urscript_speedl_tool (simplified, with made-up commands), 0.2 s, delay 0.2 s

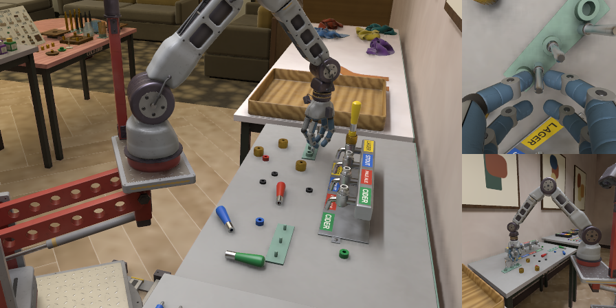R 301 643 1396, 1 100 0, 89 -1 47, 10, tips 18 -14 146, 18 13 147, -18 12 147, -18 -15 146. Base. Camera 700, 1 45 89, 100 -2 0

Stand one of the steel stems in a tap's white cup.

speedl(in_tool([0.000, 0.000, 0.000, 0.00, 0.00, 0.00]), a=5)
rq_move(247)
set_thumb([0.000, -0.008, 0.003])
set_index([0.000, 0.011, 0.001])
set_middle([0.000, -0.014, 0.000])
set_ring([0.000, 0.015, 0.003])
set_base([0.000, 0.000, 0.00])
